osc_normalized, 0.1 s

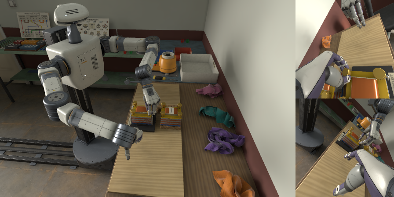R 628 -298 142, 0 1 -100, -41 91 1, 96, tips 15 -10 123, 24 103 125, 6 105 125, -10 40 66, -21 39 60. L 580 -44 134, 0 0 -100, -81 58 0, 17, tips 16 -30 124, 23 -62 125, 5 -62 125, -10 -41 57, -21 -40 52. Base. Camera 963 -698 807, -41 68 -61, 86 50 -2

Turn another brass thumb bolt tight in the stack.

[0.000, 0.000, 0.000, 0.000, 0.000, 0.000, -1.00, 0.000, 0.000, 0.000, 0.000, 0.000, 0.000, 0.000, 0.000, 0.000, 0.000, 0.000, 0.000, 0.000, 0.000, 0.000, 0.000, 0.000, 0.000, -0.006, -0.004, -0.238, 0.96, 0.000, 0.000, 0.000, 0.000, 0.000, 0.000, 0.000, 0.000, 0.000, 0.000, 0.000, 0.000, -0.002, -0.005, -0.006, 0.000, 0.000, 0.000]
